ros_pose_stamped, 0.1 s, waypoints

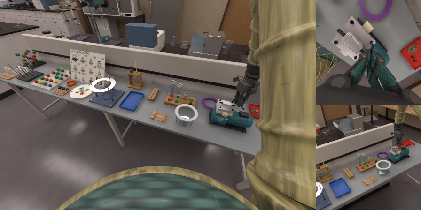R 628 -493 204, -5 -8 -100, 17 -98 7, 4. Base. Head 0 46. Camera 131 -1 692, 70 0 -72, 0 -100 0
pose: {position: {x: 0.6283, y: -0.4931, z: 0.2045}, orientation: {x: 0.995, y: 0.084, z: -0.029, w: 0.038}}
gripper: {position: 0.0040}
base: {forward: 0.0000, left: 0.0000, turn_left: 0.000}
head: {pan: 0.001, tilt: 0.801}

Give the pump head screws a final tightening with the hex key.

pose: {position: {x: 0.6285, y: -0.4934, z: 0.2051}, orientation: {x: 0.995, y: 0.093, z: -0.029, w: 0.038}}
gripper: {position: 0.0000}
base: {forward: -0.0001, left: 0.0001, turn_left: 0.000}
head: {pan: 0.010, tilt: 0.796}
